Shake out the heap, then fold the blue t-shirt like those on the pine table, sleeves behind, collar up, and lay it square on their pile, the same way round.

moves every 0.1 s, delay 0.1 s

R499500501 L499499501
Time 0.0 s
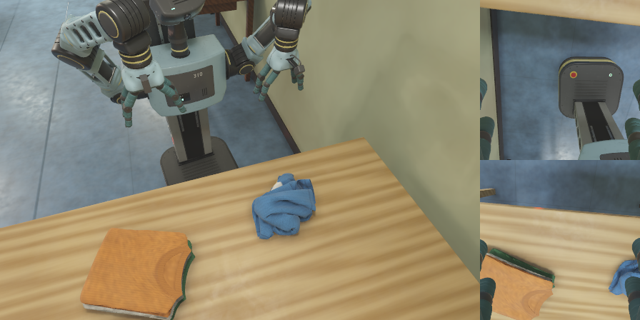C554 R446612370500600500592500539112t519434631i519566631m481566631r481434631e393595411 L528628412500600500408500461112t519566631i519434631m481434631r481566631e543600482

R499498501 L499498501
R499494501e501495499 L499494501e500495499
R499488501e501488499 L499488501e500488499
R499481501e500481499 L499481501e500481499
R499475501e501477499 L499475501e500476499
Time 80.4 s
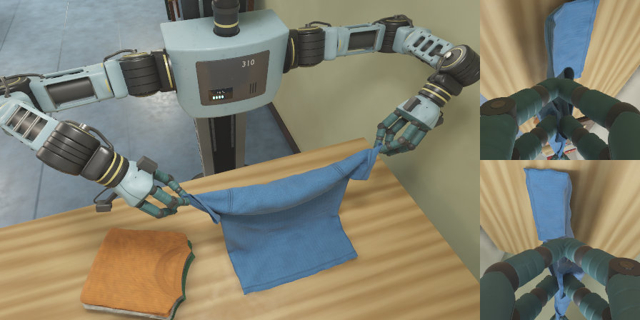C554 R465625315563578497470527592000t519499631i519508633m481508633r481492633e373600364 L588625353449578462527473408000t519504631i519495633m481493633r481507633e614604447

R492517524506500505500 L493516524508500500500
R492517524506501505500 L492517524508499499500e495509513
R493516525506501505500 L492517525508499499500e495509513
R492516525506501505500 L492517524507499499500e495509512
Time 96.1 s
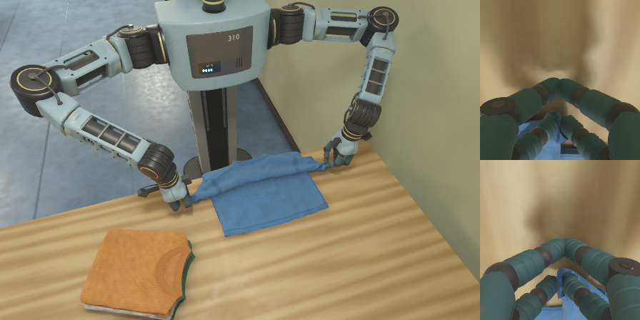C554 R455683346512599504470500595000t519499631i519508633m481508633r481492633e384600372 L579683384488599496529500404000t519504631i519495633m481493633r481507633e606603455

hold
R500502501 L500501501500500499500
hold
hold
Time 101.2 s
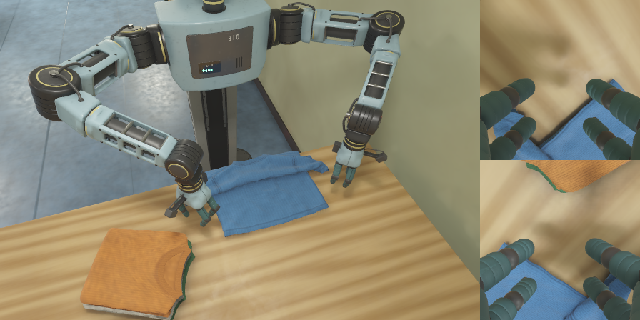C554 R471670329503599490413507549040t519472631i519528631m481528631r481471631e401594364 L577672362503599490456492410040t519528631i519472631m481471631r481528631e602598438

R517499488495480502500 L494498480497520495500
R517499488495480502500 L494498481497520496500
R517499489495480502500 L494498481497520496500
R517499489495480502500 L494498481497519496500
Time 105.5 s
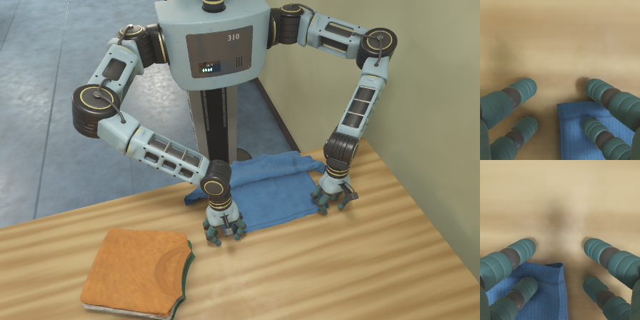C554 R489686321508597476404500470035t519474631i519525631m481527631r481473631e419602359 L569687345507597475405500470034t519526631i519476630m481474631r481526630e594603423

R503500502t500520492i500471486m500470486r500530486 L496500500t500479492i500530485m500530485r500469485
R503499502t500511497i500485494m500485494r500516494 L496499500t500487496i500516493m500517493r500483493
R503498502t500491505i500512507m500508505r500493505e505497500 L496498500t500509505i500487507m500490506r500510506
R503499502t500496503i500505505m500501502r500500502 L496499500t500506506i500486509m500490507r500510507
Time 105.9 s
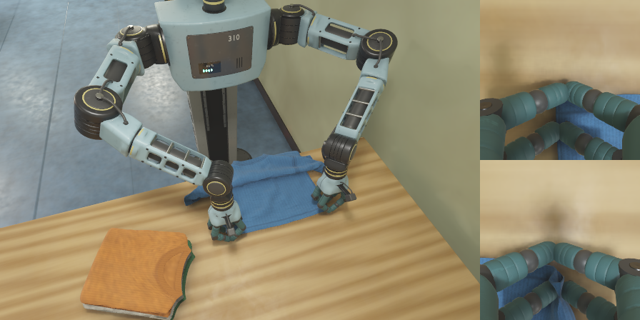C554 R490687321508597475404500471000t519491626i519502623m481507625r481491626e420602359 L568687345508597475405500470000t519509626i519499623m481494624r481505624e594603422

R503499502t500494503i500509505m500506503r500495503 L496499500t500505503i500493505m500496504r500505504
R503500502t500504500i500496500m500495499r500505499 L496499499t500500502i500497504m500499503r500502503
R504499502t500501502i500502503m500501503r500499503 L495499499t500496500i500502501m500502501r500499502
R504498502i500501503 L494498499i500502501m500503501r500499502
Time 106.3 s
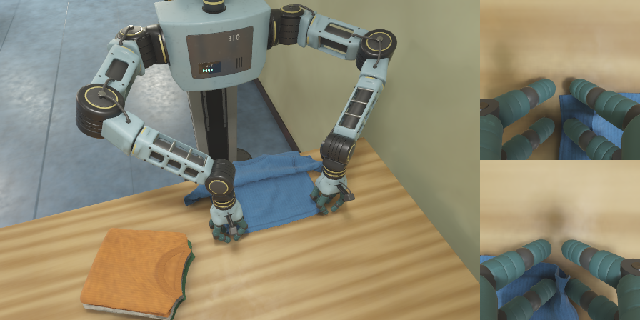C554 R492687322508597475404500470007t519486630i519509628m481511628r481489629e421602359 L567687344508597475405500470010t519515630i519489630m481488630r481511629e594603422

R503498502t500502501i500501502m500501502r500500502 Lt500495500i500504500m500504500r500498501
Rt500504500i500498501m500497501r500503501 Lt500496500i500504500m500505500r500497501
Rt500505500i500496500m500496500r500504500 Lt500496500i500504500m500505500r500496500
Rt500504500i500496500m500496500r500504500 Lt500496500i500504500m500505500r500496500
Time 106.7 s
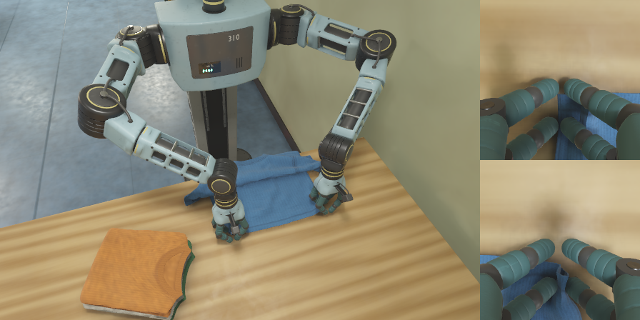C554 R493686322508597475404500470004t519489631i519509631m481511631r481490631e422602358 L566686344508597475405500470002t519510631i519492631m481492631r481508631e593603421

Rt500504500i500496500m500495500r500505500 Lt500496500i500504500m500505500r500495500
Rt500505500i500495500m500495500r500505500 Lt500495500i500505500m500506500r500495500
Rt500505500i500495500m500494500r500506500 Lt500495500i500506500m500507500r500494500
Rt500506500i500494500m500493499r500503499 Lt500494499m500506498r500494499
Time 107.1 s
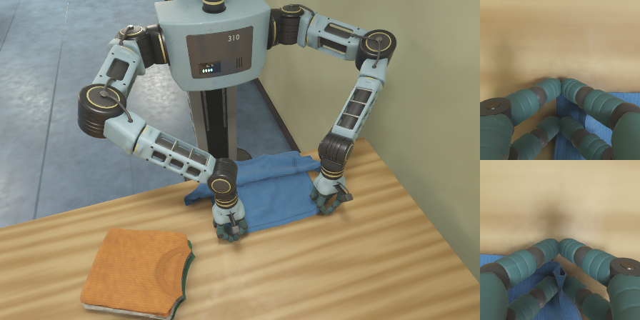C554 R493686322508597475404500470000t519493631i519506632m481509632r481492632e422601358 L566686344508597475405500470000t519507632i519494632m481493632r481506632e593603421

Rt500505499i500495498m500495498r500505498 Lt500496499i500505498r500495498
Rt500513494i500480490m500480490r500520490 L500498500t500498498i500503497m500504497r500497497
Rt500522486i500466477m500467478r500535478 L501495501m500503498r500498498
Rt500529479i500458465m500458466r500543466 L501491501500500499500t500510498i500490498m500490498r500510498
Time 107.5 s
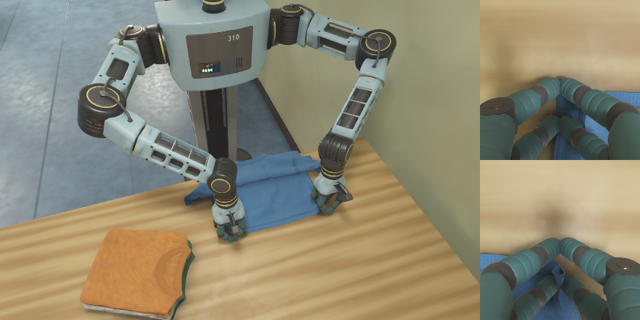C554 R493686322508597475404500470000t519495632i519506633m481508633r481492633e422601358 L566686344508597475405500470000t519506632i519494633m481494633r481506633e593603421

Rt500528480r500543466 L501489501t500505500i500496499m500496499r500503499
Rt500527481 L501491501t500512500i500488499m500488499r500512499
Lt500518500i500481500m500481499r500519500
L501498501
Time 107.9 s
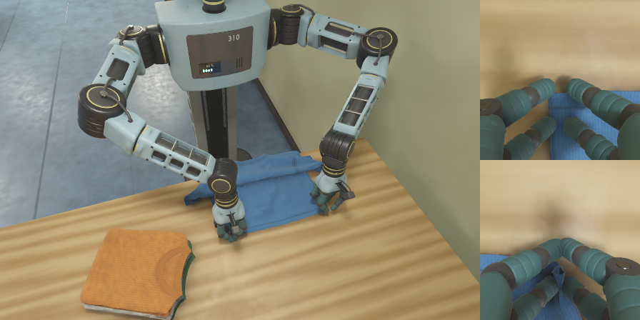C554 R493686322508597476404500470000t519497631i519506633m481507632r481492632e422601358 L566683344508597475405501470009t519513631i519488631m481488632r481512631e594602422

hold
L500500501m500494500
hold
hold
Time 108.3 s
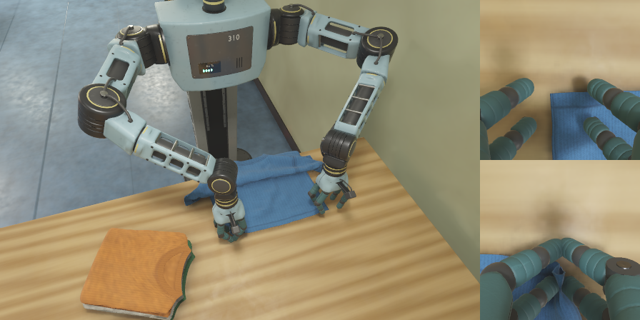C554 R493686322508597476404500470000t519497631i519506633m481507632r481492632e422601358 L567683344508597475405501470043t519530631i519471631m481471631r481529631e594602422

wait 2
L500501500
L500503499500500499500
L500505499
L501506498
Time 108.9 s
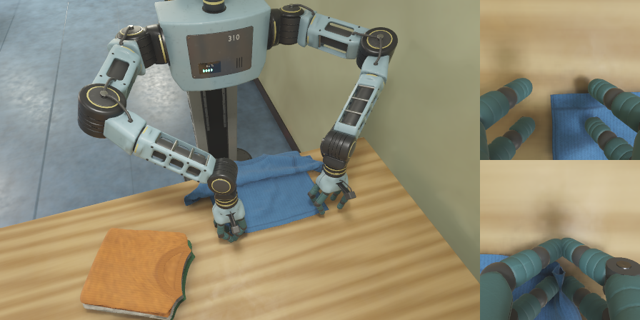C554 R493686322508597475404500470000t519497631i519506633m481507632r481492632e422601358 L567683344509597475405501470044t519530631i519470631m481470631r481530631e594602422

L501507498
L501507498
L501507498
L500505498i500501500m500501500r500498500
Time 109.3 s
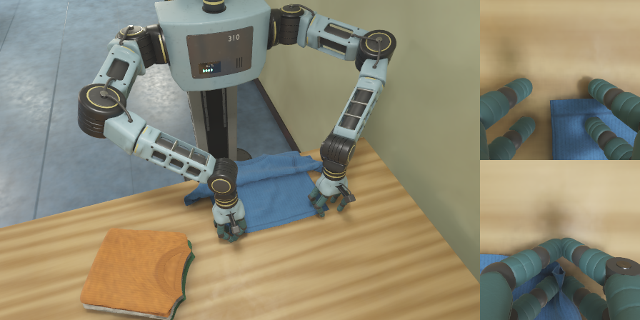C554 R493686322508597475404500470000t519497631i519506633m481507632r481492632e422601358 L567686343509597476405502470044t519530631i519470631m481470631r481530631e593603421

L499503498t500496500i500507499m500507499r500493499
L498503499i500505500m500505500r500496500
L497503499t500494499i500509498m500509498r500491498
Lt500486496i500520494m500519494r500480494
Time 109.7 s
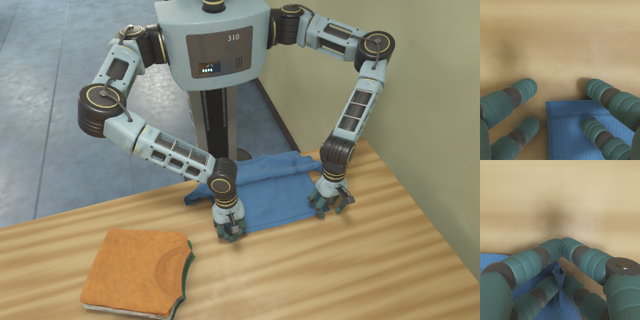C554 R493686322508597475404500470000t519497631i519506633m481507632r481492632e422601358 L567686342509597475405501470036t519527631i519475631m481475631r481526630e592604420

L497502500t500498500i500503500m500503500r500498501
L497502500t500492498i500511497m500511497r500489498
L496500500t500502502i500494503m500495503r500504503
L496501499t500496499i500506499m500505499r500497500
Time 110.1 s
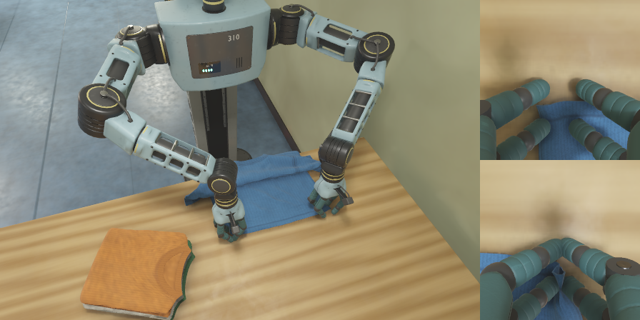C554 R493686322508597476404500470000t519497631i519506633m481507632r481492632e422601358 L566687342509597475405501470017t519519629i519485629m481485628r481515628e592604419

L496501500t500500502i500497503m500497503r500503503
L496501500t500496500i500507499m500506499r500496500
L495501500t500488496i500518492m500518492r500484494
L495501499t500484493i500524488m500524488r500479490
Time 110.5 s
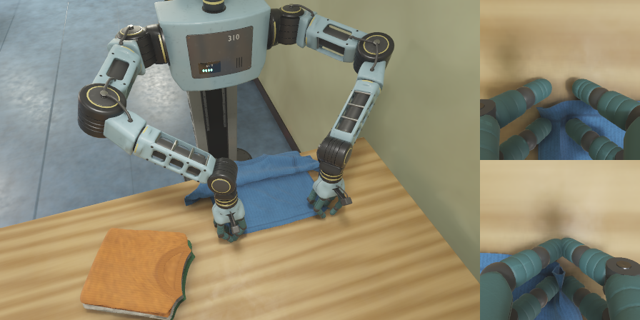C554 R493686322508597475404500470000t519497631i519506633m481508632r481492632e422601358 L565687342509597476405502470013t519516630i519487630m481486630r481512628e591604419

L495500499t500480490i500528482m500529483r500473484
L495498499t500482491i500524483m500531480r500471481
Lt500503504i500494506m500492503r500509504
Lm500492503
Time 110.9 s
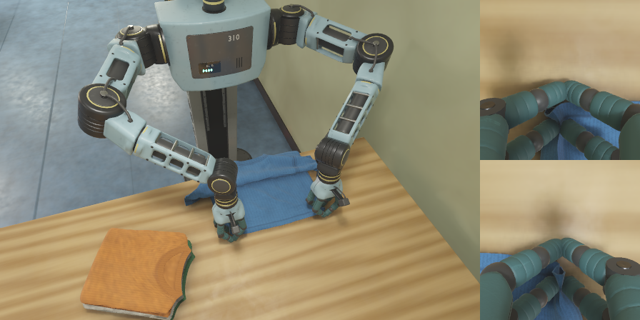C554 R493686322508597476404500470000t519497631i519506633m481508632r481492632e422601358 L563687341509597476405502470000t519508627i519498625m481492628r481508627e591604418

Lt500502503i500495505
Lt500497501i500500502
Li500503501
Lt500495500i500504500
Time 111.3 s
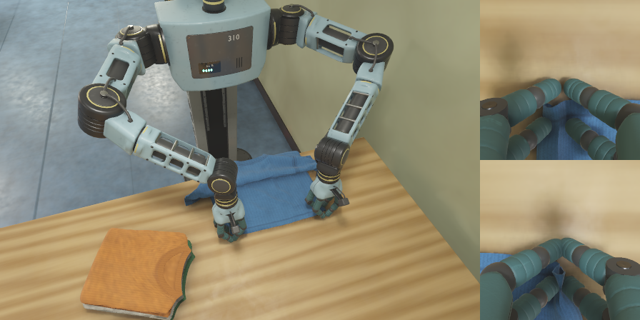C554 R493686322508597475404500470000t519497631i519506633m481508632r481492632e422601358 L563687341509596475405502470001t519510631i519493631m481485630r481512630e590604418

Lt500495500i500505500
Lt500494500i500506500
Lt500494499
Lt500494498i500508497m500504499r500498500
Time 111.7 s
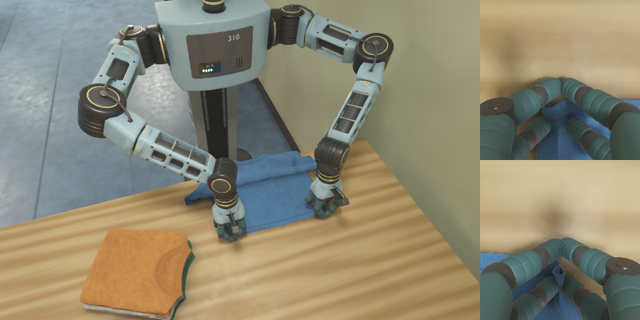C554 R493686322508597476404500470000t519497631i519506633m481508632r481492632e422601358 L563687341509597475405501470000t519507632i519494633m481485631r481513630e590604418

Lt500484491i500525485m500521491r500481492
Lt500474483i500537471m500534480r500468481
Lt500471480i500541465m500535476r500466477
hold
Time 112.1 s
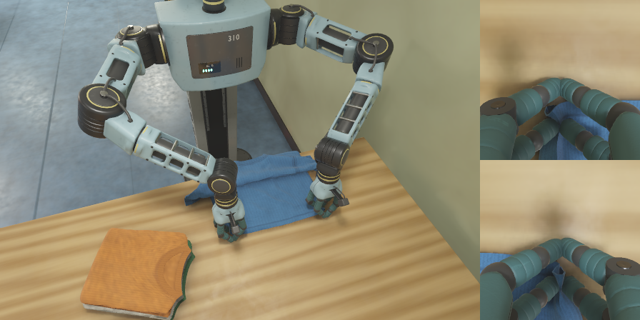C554 R493686322508597476404500470000t519497631i519506633m481508632r481492632e422601358 L563687341509597475405501470000t519505631i519495633m481491629r481507628e590604418

Lr500469478
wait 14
L499499501
hold
hold
L500499500
hold
Lm500532477
L499499501
hold
hold
hold
hold
R500499498 L501498499
R501498495 L502497496
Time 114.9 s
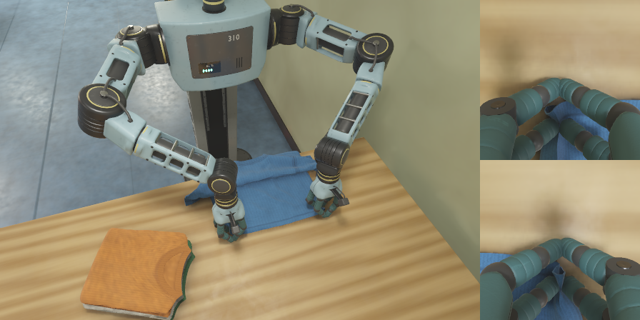C554 R493686322508597476404500470000t519497631i519506633m481508632r481493632e422601358 L563686341509596475405502470000t519504631i519495633m481492629r481507628e590604418

R501497492 L503496494
R501495491 L504495493
R501494490 L504494492
R501493489 L504493492500500501500
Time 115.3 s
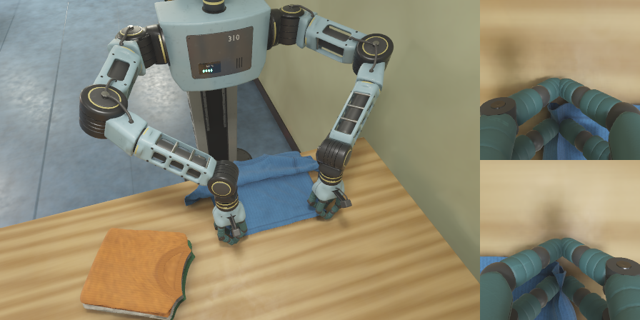C554 R493686320508597476404500470000t519497631i519506633m481508632r481493632e423602358 L564686339509597476405502470000t519504631i519495633m481492629r481507628e590604417

R502493488 L505492491
R502493487 L505493491
R502494488 L505493491
R501494489 L505494492
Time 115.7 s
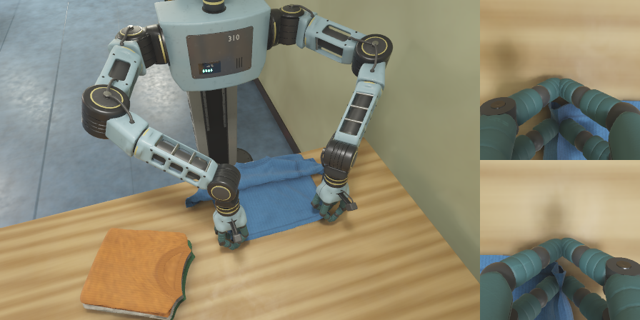C554 R494683315508597476404500470000t519497631i519506633m481508632r481493632e425602358 L566683336508597476405501470000t519504631i519495633m481492629r481507628e589604416

R501494490 L504494493e495497495
R501495492 L503495494499500500500
L502496497
R500498499 L501498499
